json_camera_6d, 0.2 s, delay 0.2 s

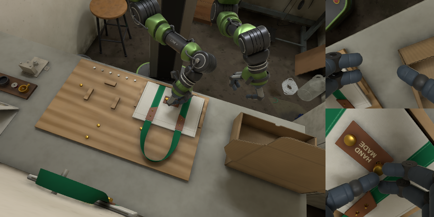R 69 -27 867, -6 46 89, 85 -44 29, 0, tips 0 -9 129, 12 11 131, -12 5 129. L 318 -63 801, -7 45 89, 67 68 -30, 41, tips 0 30 130, 12 -28 131, -12 -28 131. Base. Camera 800, 7 -46 -89
{"right": {"position": [0.069, -0.027, 0.867], "rotation": [-0.522, -0.772, 0.362, 0.851, -0.441, 0.286], "gripper": 0.000, "thumb": [0.000, -0.009, 0.129], "index": [0.012, 0.011, 0.131], "middle": [-0.012, 0.005, 0.129]}, "left": {"position": [0.318, -0.063, 0.801], "rotation": [0.742, -0.572, 0.350, 0.667, 0.683, -0.299], "gripper": 0.041, "thumb": [0.000, 0.030, 0.130], "index": [0.012, -0.028, 0.131], "middle": [-0.012, -0.028, 0.131]}, "base": [0.000, 0.000, 0.000]}

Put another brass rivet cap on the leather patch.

{"right": {"position": [0.068, -0.022, 0.877], "rotation": [-0.522, -0.772, 0.363, 0.851, -0.442, 0.285], "gripper": 0.000, "thumb": [0.000, -0.006, 0.127], "index": [0.012, 0.005, 0.127], "middle": [-0.012, 0.005, 0.129]}, "left": {"position": [0.318, -0.063, 0.800], "rotation": [0.742, -0.572, 0.349, 0.667, 0.682, -0.300], "gripper": 0.041, "thumb": [0.000, 0.030, 0.130], "index": [0.012, -0.028, 0.131], "middle": [-0.012, -0.028, 0.131]}, "base": [0.000, 0.000, 0.000]}
